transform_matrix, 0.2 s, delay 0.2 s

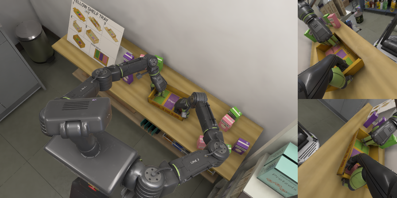R 503 -139 823, -7 -25 -97, 11 96 -25, 32, tips 14 23 124, 24 70 126, 6 70 125, -10 40 66, -21 39 60. L 543 63 820, -11 16 -98, 20 97 14, 3, tips 19 -34 124, 22 -53 122, 5 -51 120, -10 -43 53, -22 -42 51. Base. Camera -87 -312 2116, 39 26 -88, 53 -85 -1
right matrix: -0.992 0.108 -0.069 0.503 0.122 0.962 -0.245 -0.139 0.040 -0.252 -0.967 0.823; gripper: 0.032; thumb: 0.014 0.023 0.124; index: 0.024 0.070 0.126; middle: 0.006 0.070 0.125; ring: -0.010 0.040 0.066; little: -0.021 0.039 0.060
left matrix: -0.974 0.201 -0.107 0.543 0.182 0.970 0.161 0.063 0.136 0.137 -0.981 0.820; gripper: 0.003; thumb: 0.019 -0.034 0.124; index: 0.022 -0.053 0.122; middle: 0.005 -0.051 0.120; ring: -0.010 -0.043 0.053; little: -0.022 -0.042 0.051
base: 0.000 0.000 0.000

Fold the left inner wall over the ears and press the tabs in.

right matrix: -0.992 0.105 -0.073 0.503 0.120 0.961 -0.248 -0.140 0.044 -0.255 -0.966 0.823; gripper: 0.047; thumb: 0.016 0.011 0.124; index: 0.024 0.083 0.125; middle: 0.006 0.081 0.125; little: -0.021 0.039 0.059
left matrix: -0.972 0.192 -0.137 0.540 0.171 0.974 0.146 0.064 0.162 0.119 -0.980 0.811; gripper: 0.000; thumb: 0.019 -0.051 0.117; index: 0.021 -0.049 0.120; middle: 0.005 -0.049 0.119; ring: -0.010 -0.043 0.054; little: -0.021 -0.042 0.051
